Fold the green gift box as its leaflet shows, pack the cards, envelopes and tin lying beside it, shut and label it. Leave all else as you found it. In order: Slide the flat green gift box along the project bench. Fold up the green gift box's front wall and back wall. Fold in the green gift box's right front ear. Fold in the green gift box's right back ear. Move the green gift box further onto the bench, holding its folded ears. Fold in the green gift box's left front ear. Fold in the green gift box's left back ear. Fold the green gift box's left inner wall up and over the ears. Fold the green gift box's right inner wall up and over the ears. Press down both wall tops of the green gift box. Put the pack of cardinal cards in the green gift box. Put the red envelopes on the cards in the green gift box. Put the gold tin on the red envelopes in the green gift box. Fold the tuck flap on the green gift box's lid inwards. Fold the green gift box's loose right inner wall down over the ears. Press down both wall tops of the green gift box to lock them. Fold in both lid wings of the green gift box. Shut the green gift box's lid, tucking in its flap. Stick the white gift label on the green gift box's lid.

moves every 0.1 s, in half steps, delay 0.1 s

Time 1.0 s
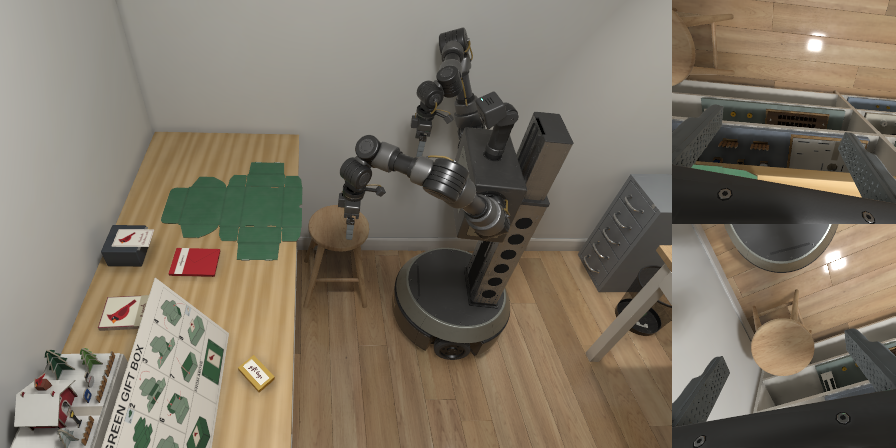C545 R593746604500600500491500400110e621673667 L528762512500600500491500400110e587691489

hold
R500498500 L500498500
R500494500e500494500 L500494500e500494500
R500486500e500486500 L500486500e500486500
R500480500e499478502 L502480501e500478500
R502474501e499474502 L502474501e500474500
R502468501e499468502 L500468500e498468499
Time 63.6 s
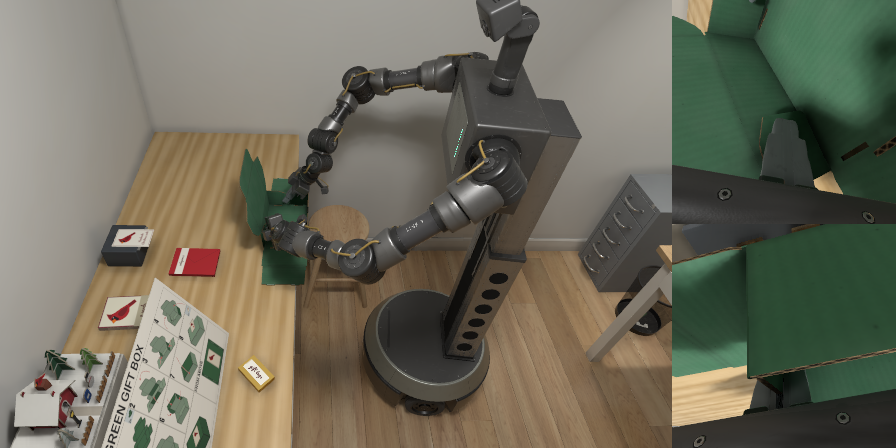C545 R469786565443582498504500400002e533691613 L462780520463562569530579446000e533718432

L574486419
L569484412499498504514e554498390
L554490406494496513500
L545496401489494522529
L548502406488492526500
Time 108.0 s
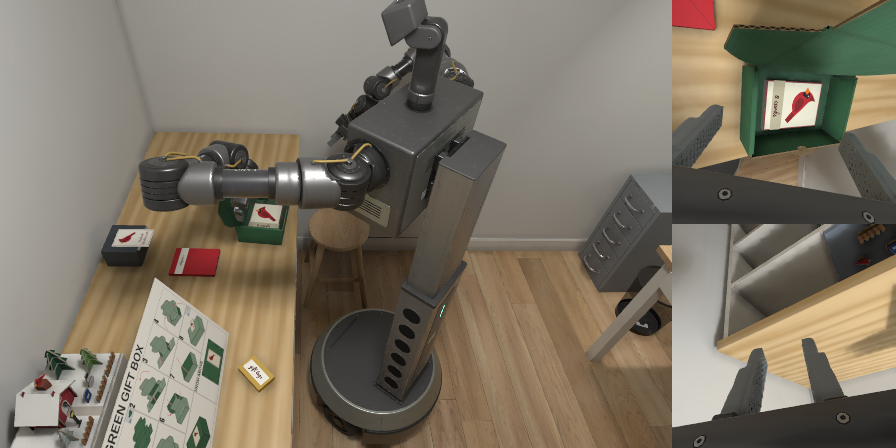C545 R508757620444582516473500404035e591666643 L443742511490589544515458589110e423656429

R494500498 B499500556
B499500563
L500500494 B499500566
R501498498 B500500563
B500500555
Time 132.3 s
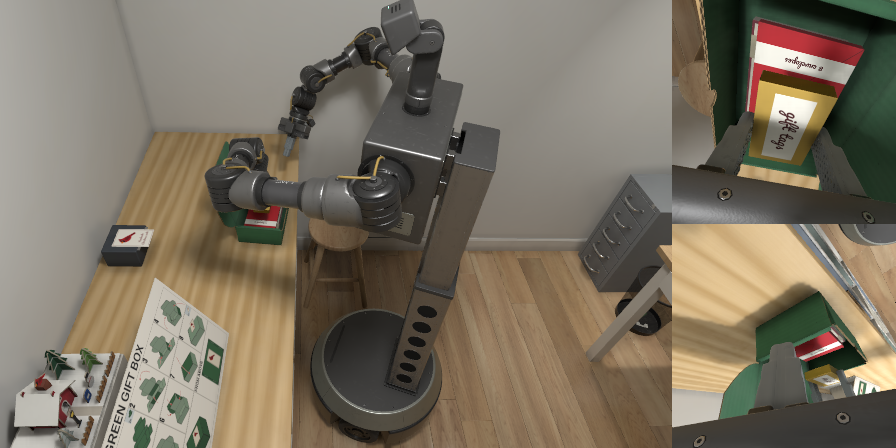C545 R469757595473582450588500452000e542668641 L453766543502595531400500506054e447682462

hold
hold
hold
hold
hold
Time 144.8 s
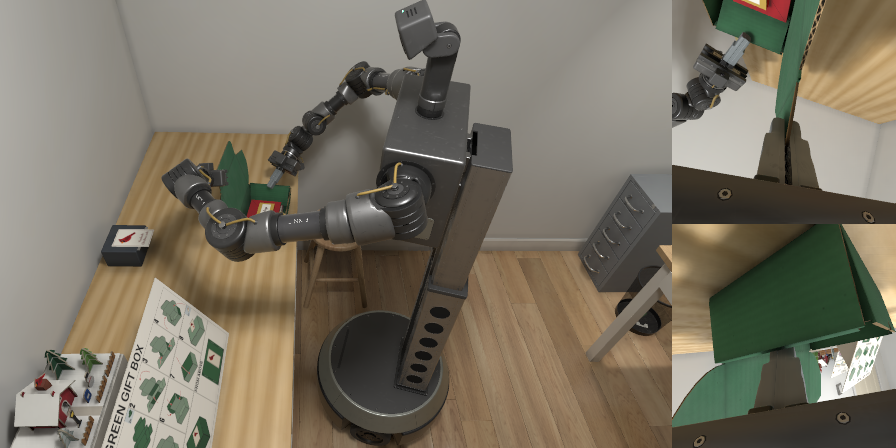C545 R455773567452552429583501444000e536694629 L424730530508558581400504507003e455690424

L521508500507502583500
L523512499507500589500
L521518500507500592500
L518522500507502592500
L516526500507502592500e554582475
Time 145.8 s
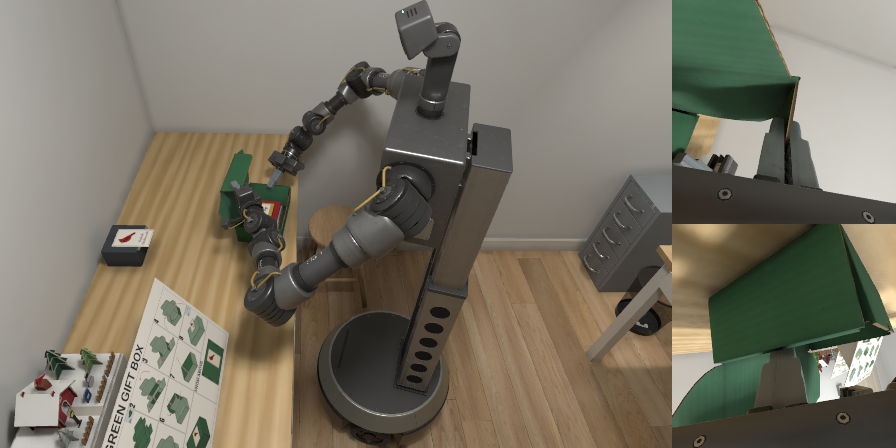C545 R455773567452552429583501444000e536694629 L432739529450495586508400499003e478725410

L492528501505498582500
L490524499503498566500
L491518498502498547500
L493514499502496531500
L496510499501496514500
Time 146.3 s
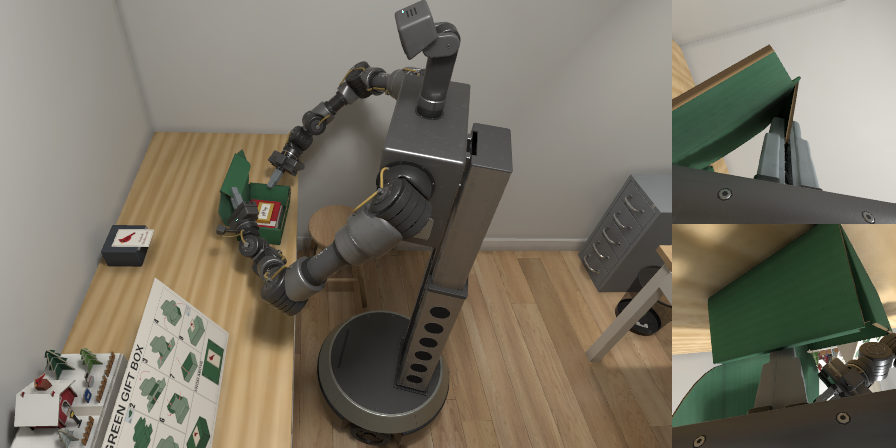C545 R455773567452552429583501444000e536694629 L431743530460466585559419495003e484732423

L497506497499498502500
L498500499497500482500
L501496498498500463500e482484460
L503492497496500454500
L501490498495500451500
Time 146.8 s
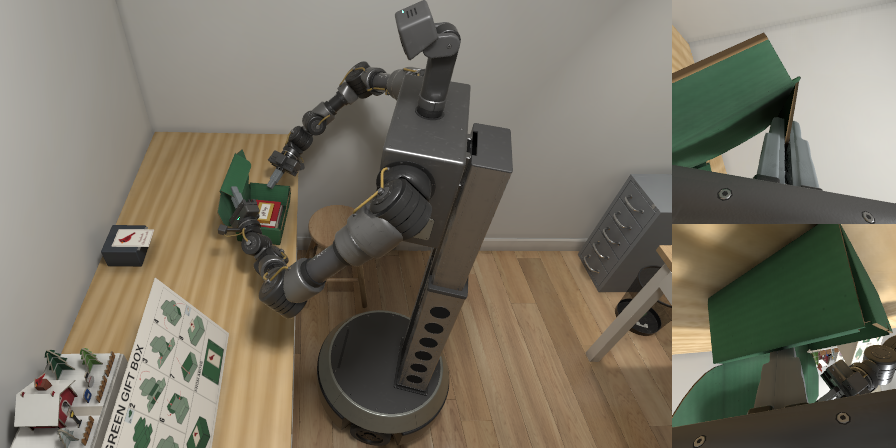C545 R455773567452552429583501444000e536694629 L431742530453477585540409497003e481730417

L501490498495502448500
L503490500497502449500
L501490498495502451500
L498490499495502451500
L496490499497502449500
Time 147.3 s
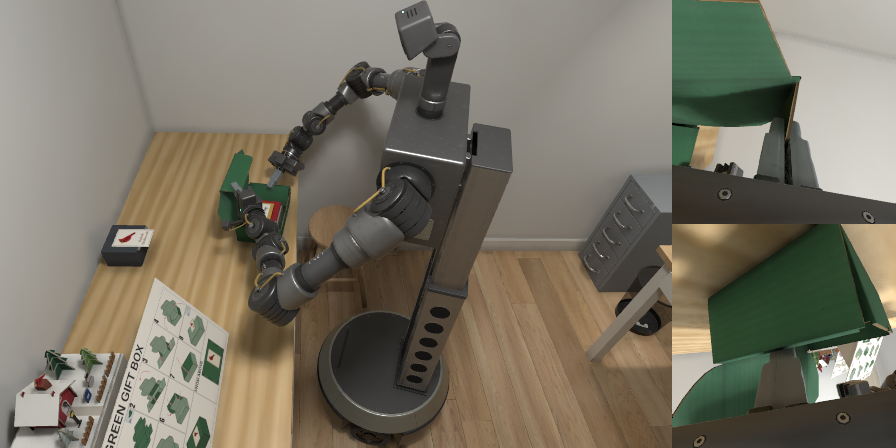C545 R455773567452552429583501444000e536694629 L432738529448501586498400500003e478725410

L496490499497502446500
L493488502495502439500e460446488
L492486501496502435522e454438494
L493492499497502458500
hold
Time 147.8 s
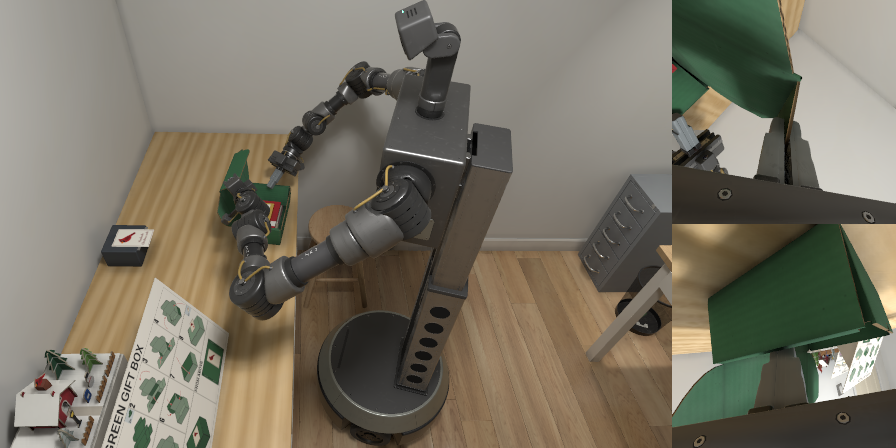C545 R455773567452552429583501444000e536694629 L431734529458531585447416504016e467712406

hold
R502506507501500496514 L500498497500500500504
R504480517504500490500 L511488472500500494500
R503452530507500483528 L522476448499498489505
R492432536509500481500 L522476439499494480500
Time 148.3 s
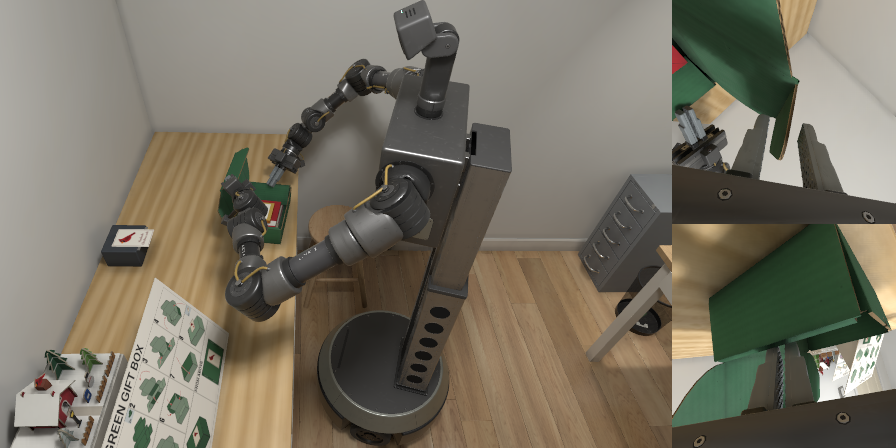C545 R455768570456557431583497444019e537689632 L433732524459533585442418504034e468709400

R483434538509498481521e478434510 L513484440498490469506
R470442540509498481500e466440499 L498496448497482455500
R458450545509498481511e454446489 L486506458496474444507
R455458545506498481500 L481510464496472441500
R453456547506498481504 L483510461495472439507
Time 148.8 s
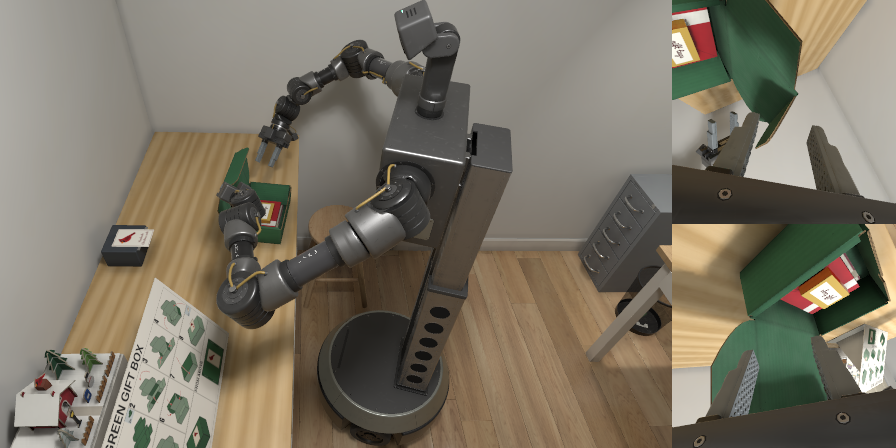C545 R447753582467568435582486445051e528674631 L433731510462552577414449492047e464699393

R456454544509498481500 L486512458495472439500e475448504
R453452538509498481500 L485514460495472439500
R449454525509498481500 L482520466496470438500
R448458510507498483500 L483524474496470438500
R466474502505500488500 L485532484495472439500
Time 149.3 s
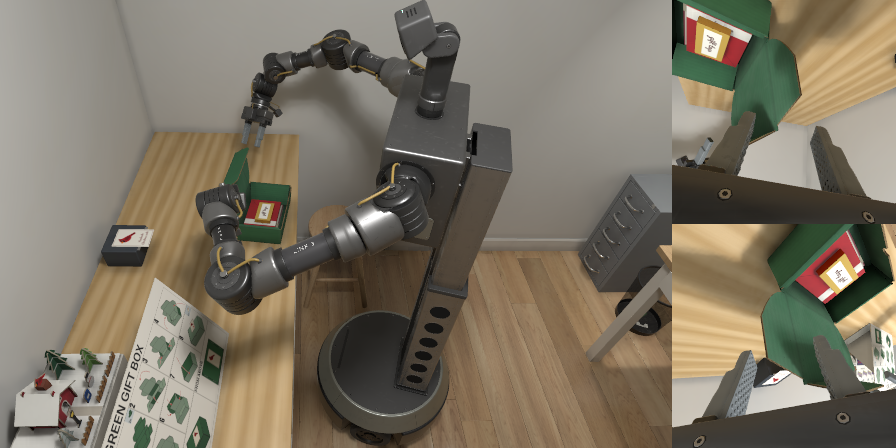C545 R434741590481577439580476445055e509663618 L428735501478572566405501468054e459690395

L485532492495474442500
L494520500496484465500
L500504503498494487500
hold
hold
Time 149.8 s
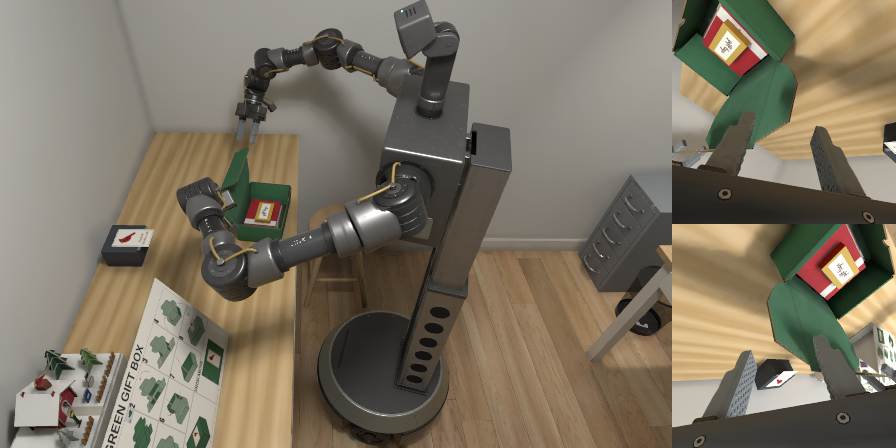C545 R433740591482578440579475444055e507661616 L426740500491578562414526456054e457689401

hold
hold
hold
L503500500
hold
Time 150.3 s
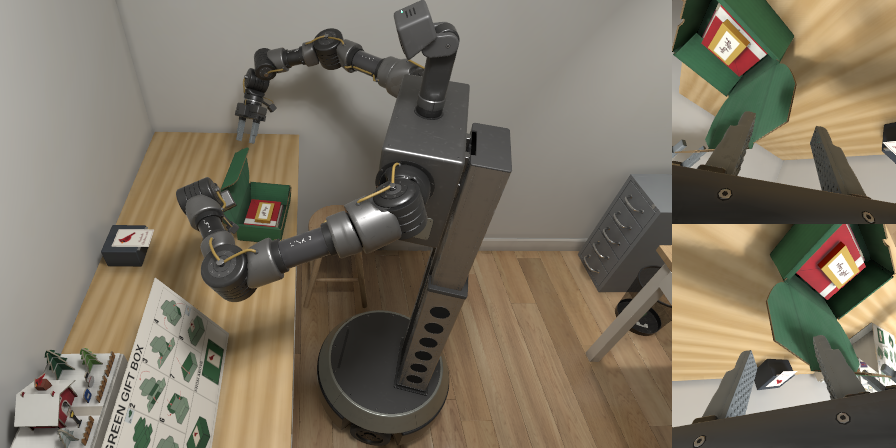C545 R433740590482578440579475444055e507661616 L426740500491578562414525456054e457689401

hold
hold
hold
R497516495500502503507 L494516522500502503509
R493534486500504506493 L487534542500504506494
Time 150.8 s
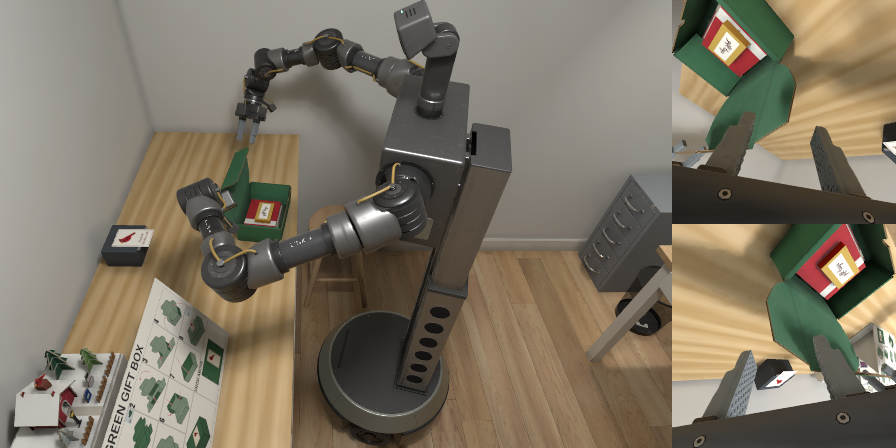C545 R433741590481578440579476444055e507662616 L426741501491578562413525456054e457689402

R490548475 L489548549
R487548470502500501460 L491550543500500503461
R488536471 L493538529
R494520479 L495520514
R499508489 L502508507
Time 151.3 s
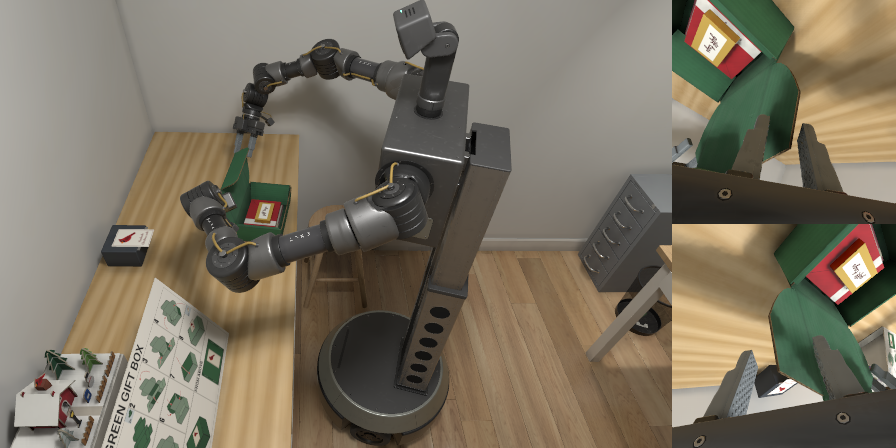C545 R430751583480578441579477443039e505670613 L424751511490577563412523458020e457695412

L503502503500500500500
hold
R500500500499500502479 L500500500500500500480
R498500499 L498500499
hold
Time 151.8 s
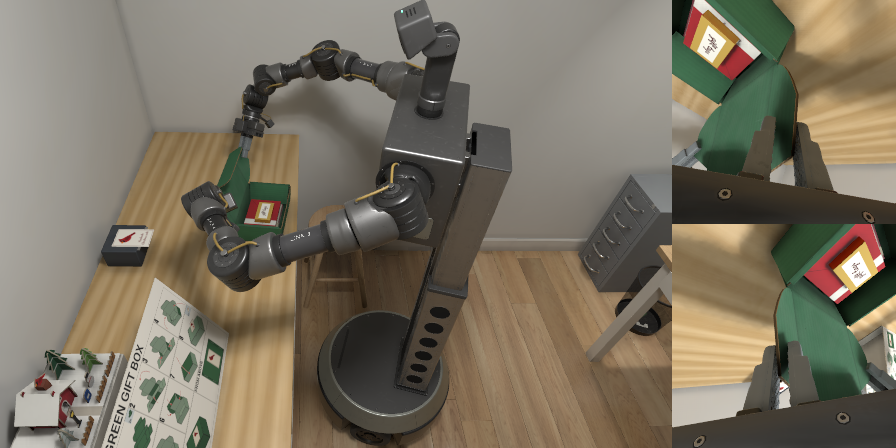C545 R430751582479577439580477444003e505670613 L424751511490577563412523458007e458695412

hold
R503506505504502498500 L497504497
R518502495 L514498505
R533498484 L532494512
R529498483 L528494514
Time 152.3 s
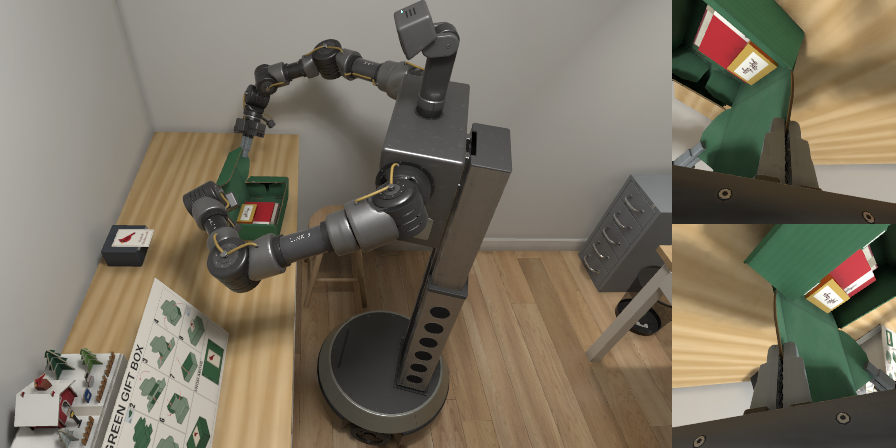C545 R432750581479577440578477442002e506670615 L426751512490577563412523458002e458695412

L514498515
hold
hold
hold
hold
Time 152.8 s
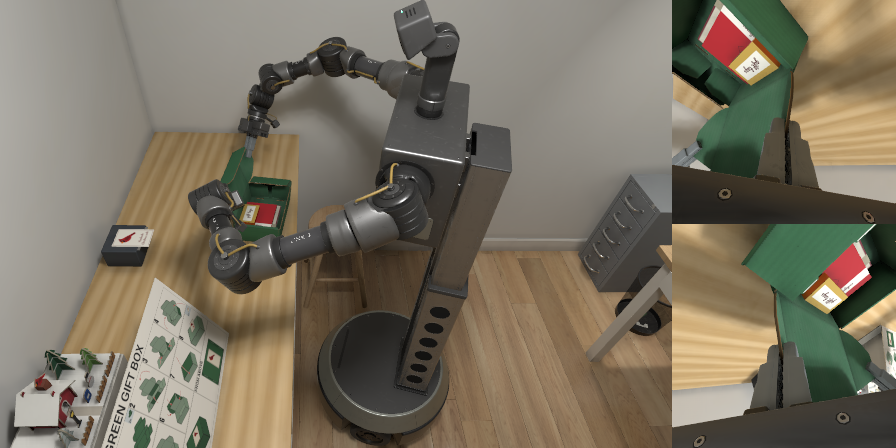C545 R435750581478578441578477441002e510669619 L429750512489577562413523456002e458696411

R501502487500496500500 L502498510
R499500492 L500500506501502498500
R500500494500498500500 L500500503
R500500497500500500520 L500500500500500500520
R501500498 L500500500
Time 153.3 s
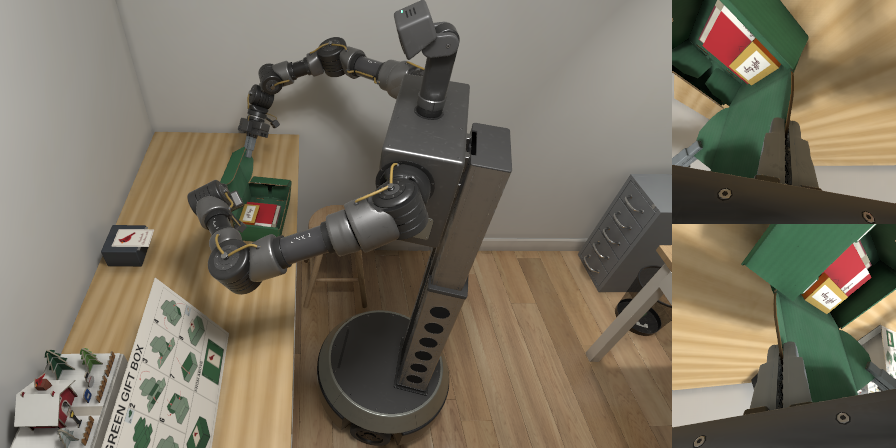C545 R435750581478577441577477441002e510669619 L428750512489577563413523456006e458696411

R500500500
hold
hold
hold
R500498500501500498514 L500500497500500500514
R496496507 L494496492
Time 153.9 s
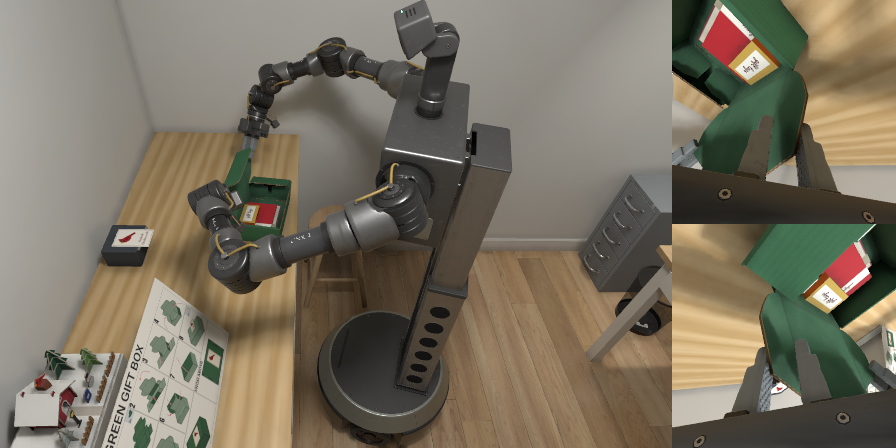C545 R435750581478578441578477441029e510669618 L428750512489577562413523456022e458696411

R492494515500500500514 L489494485500500500528
R490494518 L486492482
R491490519500500500504 L486490482500500500514e498486485
R496474531 L491472471e497478470
R508456542502500501500 L500456457502498501500e499474456
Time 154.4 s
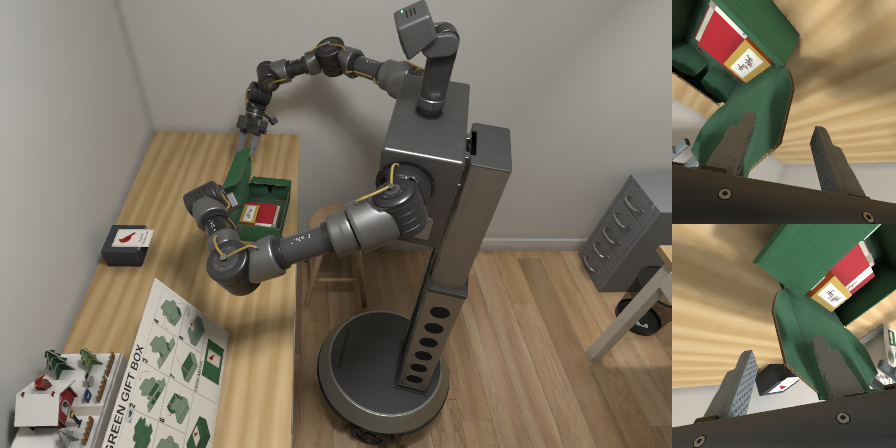C545 R433748586479578441578477441054e508667617 L425748508489577562413523456053e457693407

R525454541507496501500 L514456457500492506500
R543464530514490502500e529450531 L529468464499484510496
R567486511526482501500 L548500481498470520500
R585508495537476500500 L557530499499456528487
R581530475541472499500 L555554514501448533500
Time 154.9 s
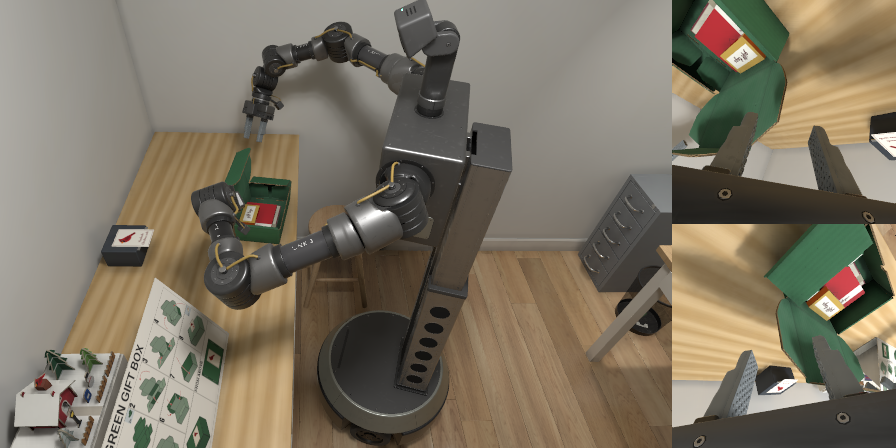C545 R441740593481584448582484445054e515657624 L431741499475576560418516445049e460692397

R565546459543472500500 L544564523501446533492
R548560446543470500500e465490470 L534568528496446523500
R534562440543470500500 L528562532495446509500e544596605
R520556441538474499500 L517548541495452496500e571606613
R512548444534478501500 L511540545495458485500e594604612
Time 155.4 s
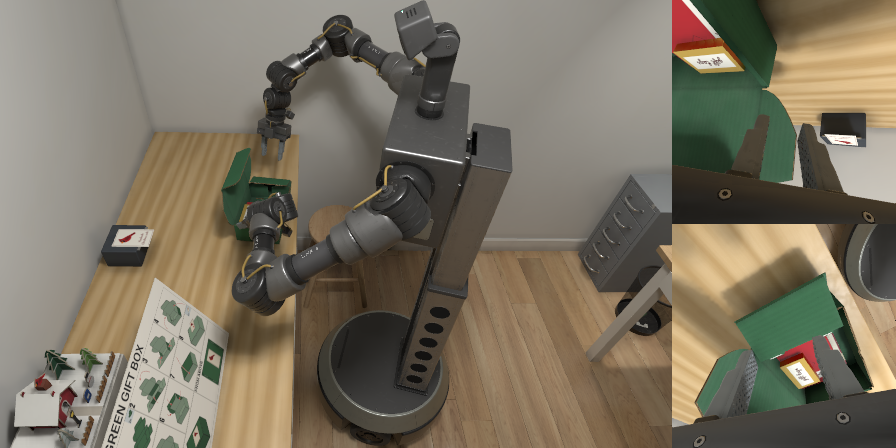C545 R458753580491598484595504469054e508653617 L443758506434568532455499410029e474723419

R505546443534478501500 L513544543494460476495e594582614
R490542435537474500500e420528395 L513544546495456472500e573544620
R485536441533478499500e434538405 L511538542494462476500e548516600
R489518467518488500500e467526447 L506522524496478486500
L502506507
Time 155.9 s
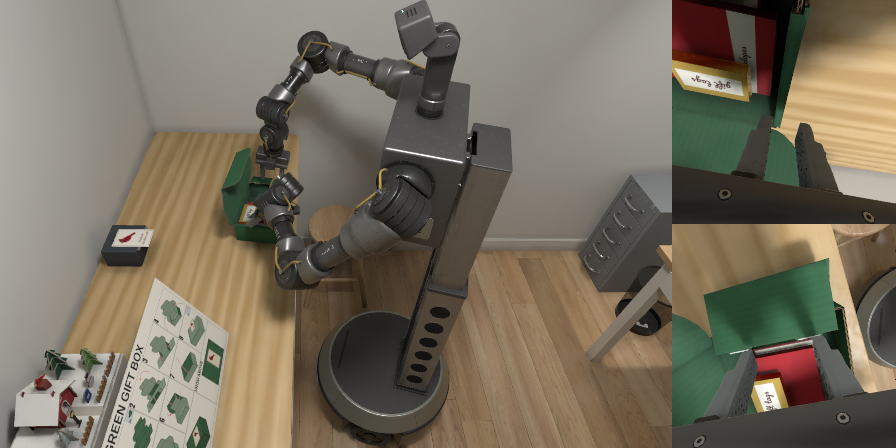C545 R457765565491599512599510491054e492660596 L445768517442581506490500401024e491735444

R502498501
hold
hold
hold
R497502500
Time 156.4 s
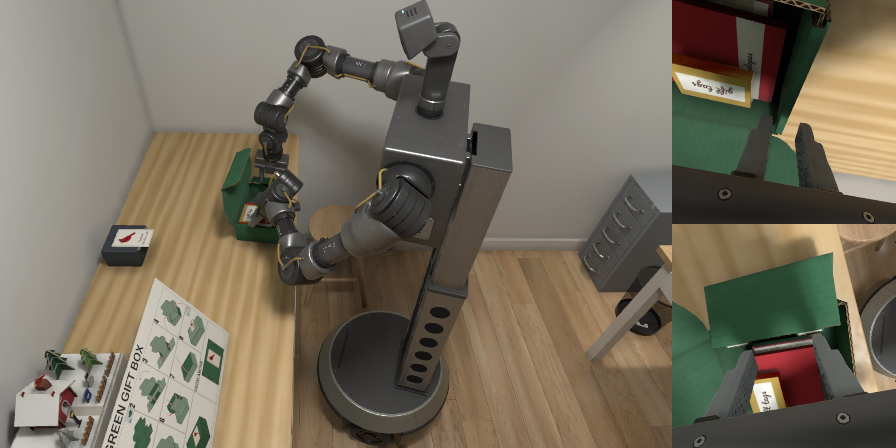C545 R457765565490599513599511491054e492660596 L446768518443582505491500400024e491735444

hold
hold
hold
hold
R495516490500500497500 L487520502
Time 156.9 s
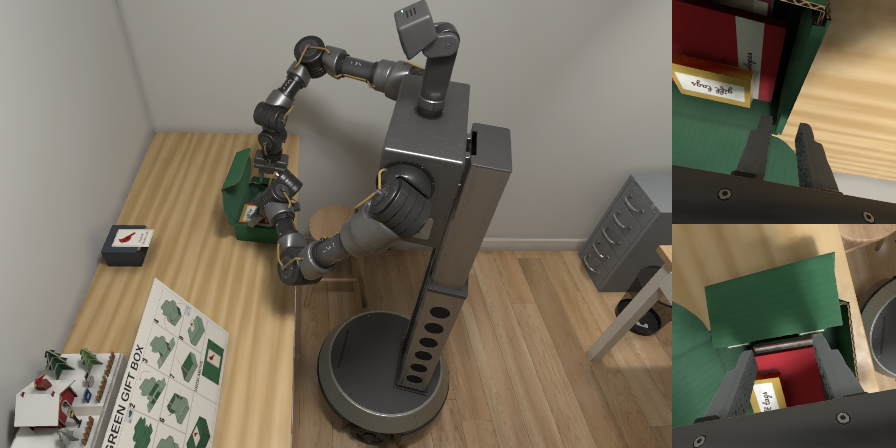C545 R457765565490599513599511491054e492660596 L446768518443582505491500400024e491735444

R489534482 L478538504500502500500
R484548488500502497500 L475538502
R482556500 L479530500500500500496
R485560508 L483524501
R491560508 L487520502500500500477
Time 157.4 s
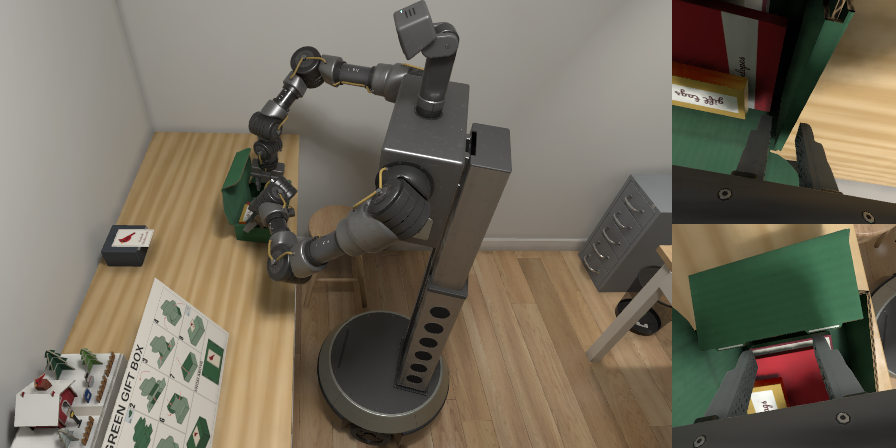C545 R453776564493599513599508491054e490670590 L440777518442582505491500400020e483729443

R492550506
R495540503 L498506499
R496530502
R496524502
R499514502
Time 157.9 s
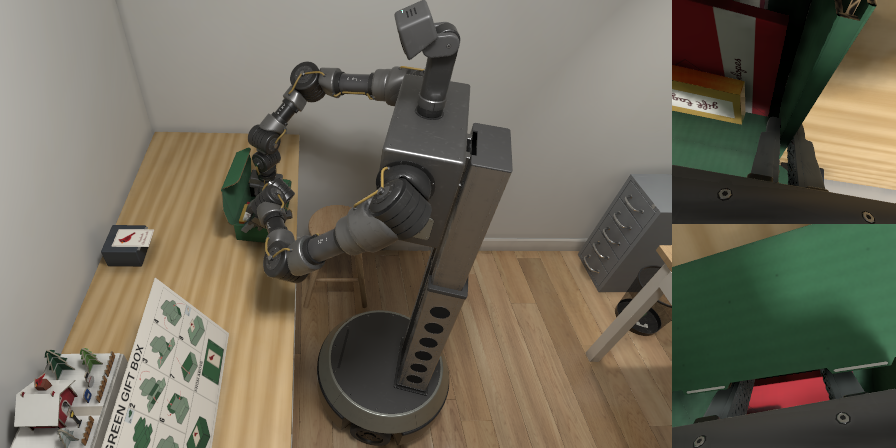C545 R452787565493599513599509491054e490678588 L439778519442582505491500400009e482728443

R500506500
R498500496
R497500492
R498500490
R498500493
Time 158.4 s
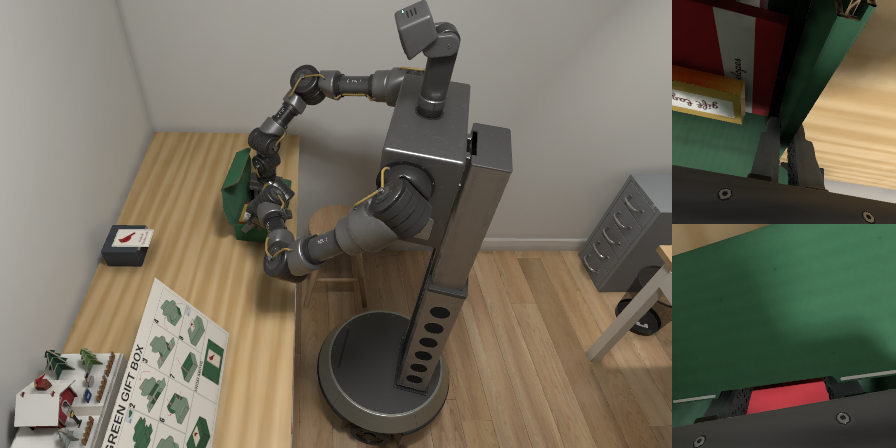C545 R452789564492599513599509491054e490679587 L439778519442581506491500400009e482728443

R498500493
R498500493 L500506500
hold
hold
hold
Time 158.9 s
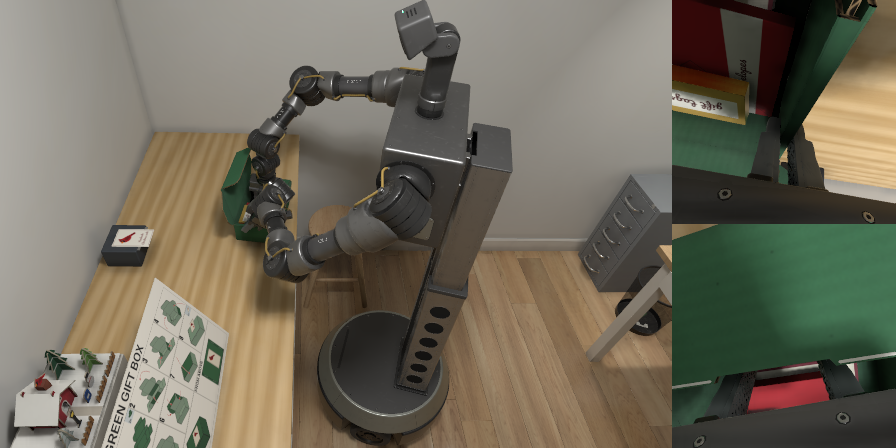C545 R452789562492599513599509491054e489679586 L439778519442581505491500400009e482728443

R498500499
R498500496
hold
R500498500
R502478507
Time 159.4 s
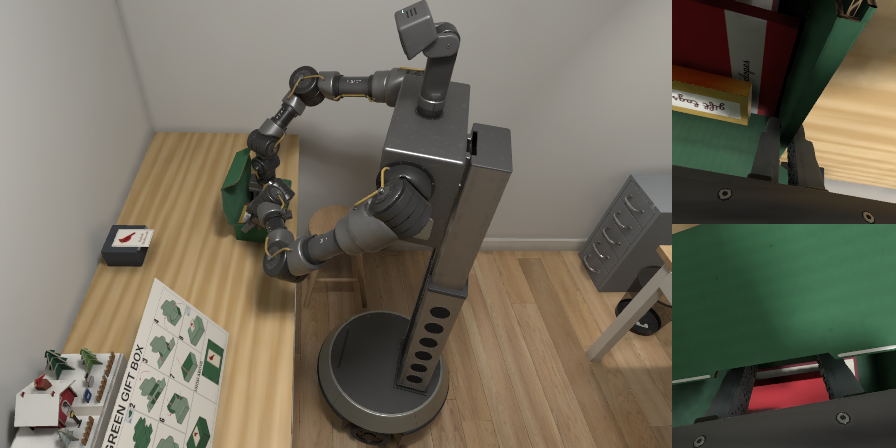C545 R452788562493599513599509491054e489679585 L439778519442581505491500400009e482728443

R505454512
R511434509
R514428502
R515438498
R515454495
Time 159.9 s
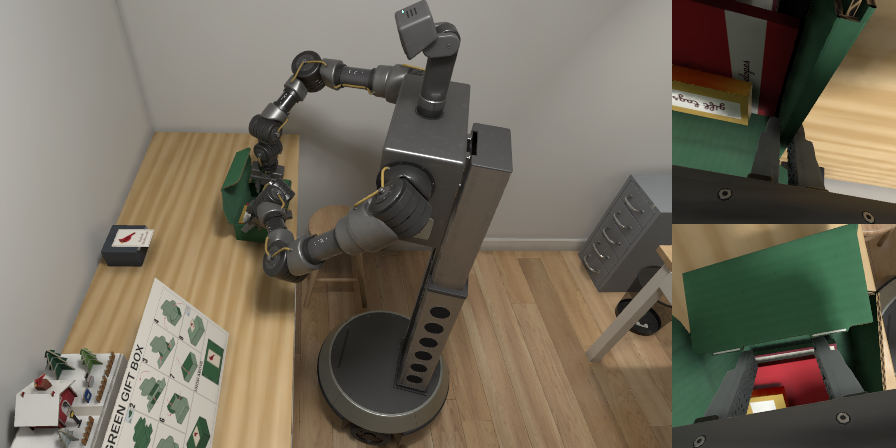C545 R455772563492599513599509491054e491668592 L439778519442581506491500400009e482728443

R514462496
R516464500497504500508
R519472512482522500500
R520482528466544499514e554496587
R521486537459554498500e572504600 Le499498502
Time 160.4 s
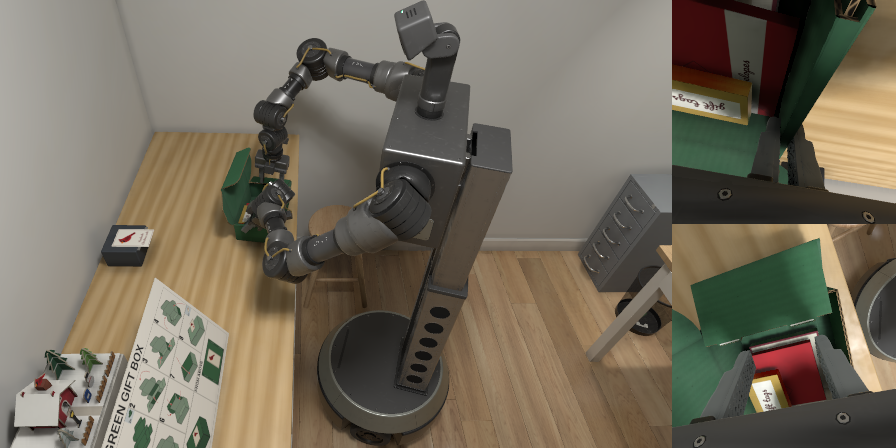C545 R459764564493600505597508479065e494663599 L439778518442581506491501400009e482728443

R519486538457556500510e580516597
R512490535456556501500e586522589 Le497490500
R509498529456554501511
R502498528457554500500
R500504530457556500511
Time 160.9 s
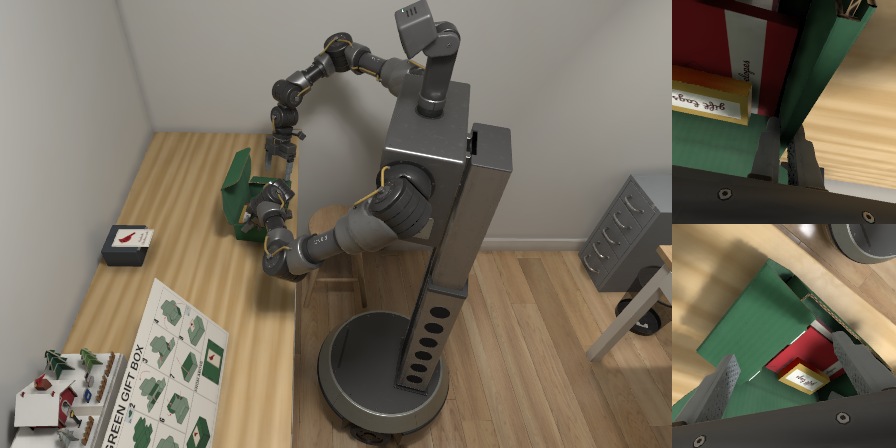C545 R463762574485594468570487430089e519669626 L439778519442581506491500400009e482728443

R496504531456556501500
R495504530458554503506
R489506525459554501500
R481508518459554501500
R471512512459554501500e543540509
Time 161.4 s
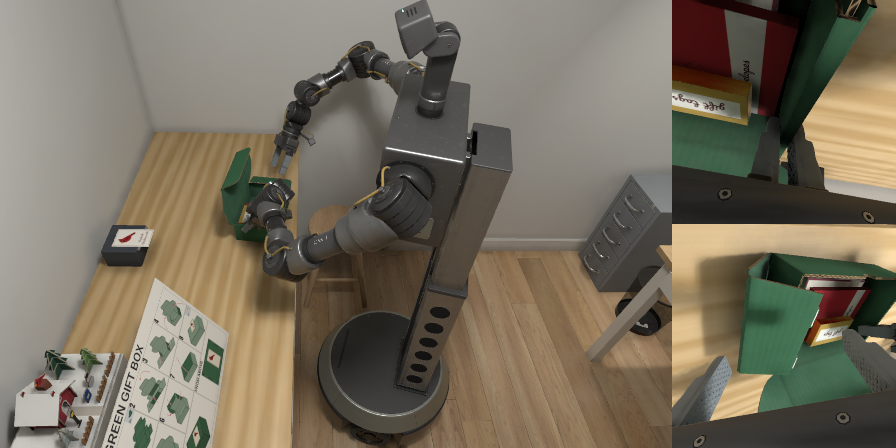C545 R460763581462576448528456415105e539680636 L439778519442581505491500400009e482728443

R465516506459554501500e536542502
R462518504459554501500
R462518501462550501500
R461524487477530501500
R460532470
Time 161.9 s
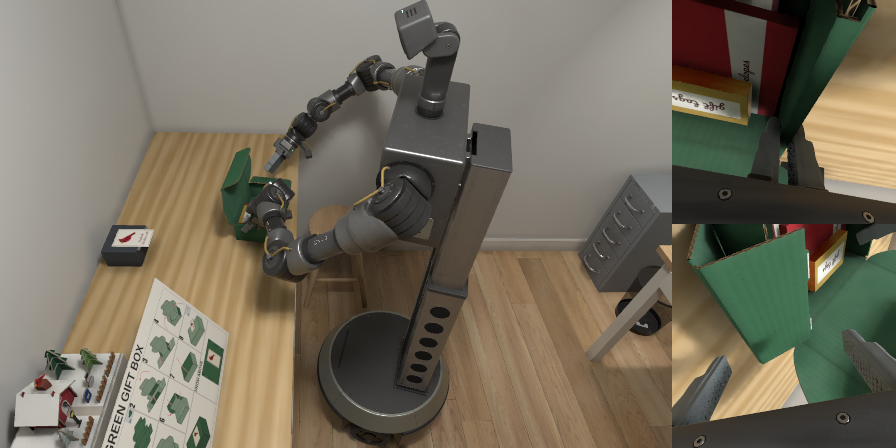C545 R451768582438559447493430429105e545692634 L439778519442581505491500400009e482728443

R461532463499502502500
R468524467500500500496
R483510477503500500500
R492498485504500501493
R498494487506500500500
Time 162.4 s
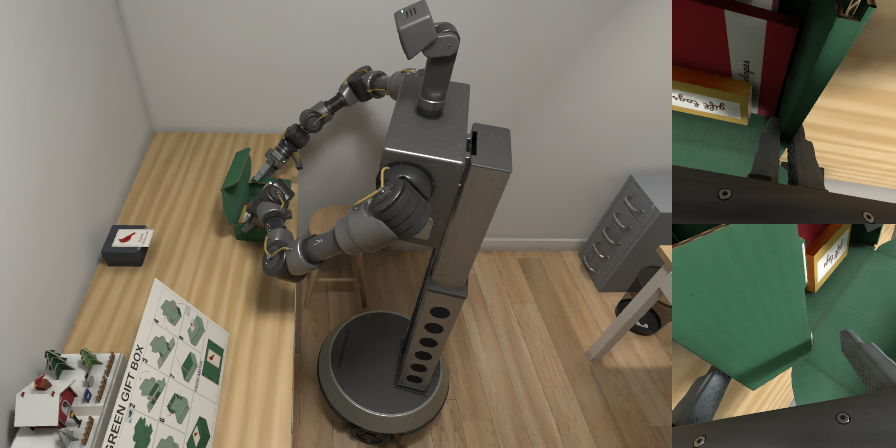C545 R444773574438559448493430429095e538698629 L439778519442581506491500400009e482728443

R498496487510500498489
R498500485515500498500
R498504485520500499488e480488496
R498508485523500499500
R498508487527500497489
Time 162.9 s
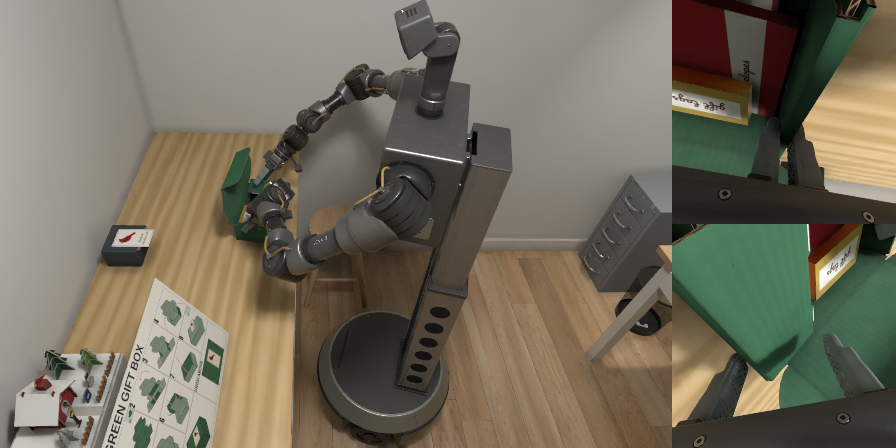C545 R444773571438567458492442419072e534695628 L439778519442581506491500400009e482728443

R499512489528500495500
R498512490527500497496
R500514494527500497500
R500514497525500498495
R498516499525500498500
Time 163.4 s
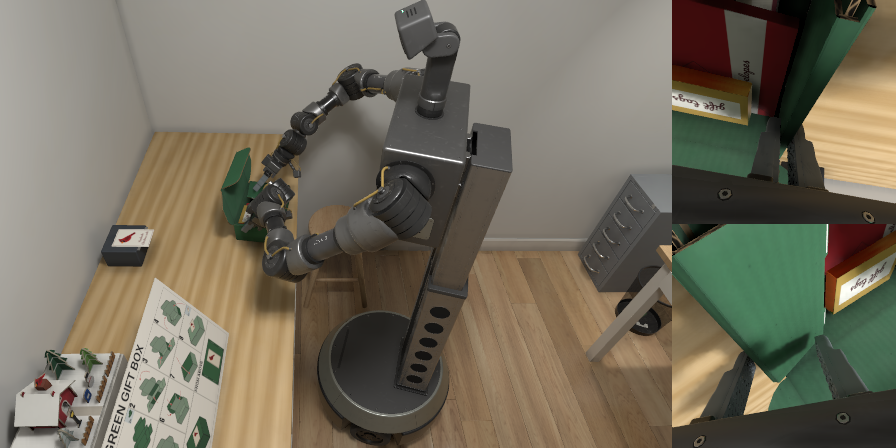C545 R444776569440576477491465407053e528694624 L439778519442581506491500400009e482728443

R498516499524500497500
R498510499515500498500
hold
hold
hold
R500506500507500498495
